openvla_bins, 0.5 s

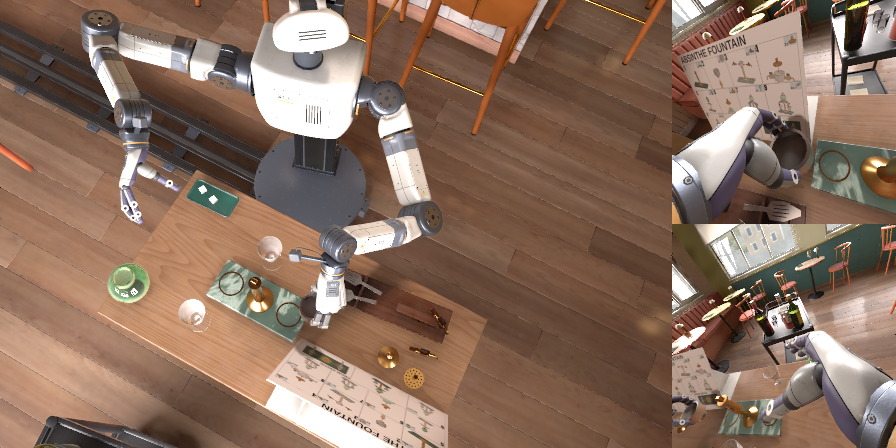R -436 -52 1423, 60 74 31, -67 68 -30, 96, tips 15 -12 123, 21 106 124, 4 106 125, -13 107 122, -28 104 102. L -55 216 1520, -30 38 88, -13 -93 35, 62, tips 14 -8 125, 24 -85 125, 6 -84 125, -10 -42 56, -22 -42 51. Base. Camera 2407, 5 -36 -93

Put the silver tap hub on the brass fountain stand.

128 128 128 128 128 128 255 128 128 128 128 128 128 128 128 128 128 128 128 128 128 128 90 101 99 125 154 196 124 128 128 128 128 128 128 128 128 128 128 128 128 128 128 128 128 128 128
